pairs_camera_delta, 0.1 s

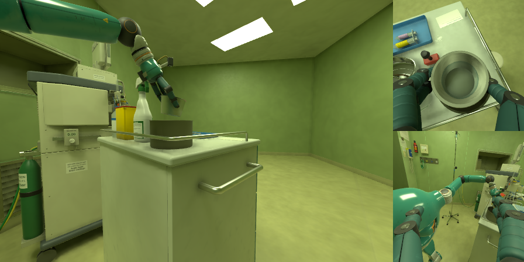R 223 -261 50, -97 6 23, 21 -20 96, 126, tips 0 -75 146, 12 74 147, -12 74 147. L -86 -94 509, 47 81 35, 41 16 -90, 71, tips 0 47 145, 12 -43 146, -12 -40 147. Camera 999, 0 -100 -5

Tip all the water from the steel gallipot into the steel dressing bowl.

R: position x=+0 y=+0 z=+0 | L: position x=-7 y=+6 z=-3 rotation rx=-1.7 ry=+3.0 rz=+8.8 grip=-14 thumb thumb_x=+0 thumb_y=-12 thumb_z=+0 index index_x=+0 index_y=+10 index_z=-1 middle middle_x=+0 middle_y=+10 middle_z=-1
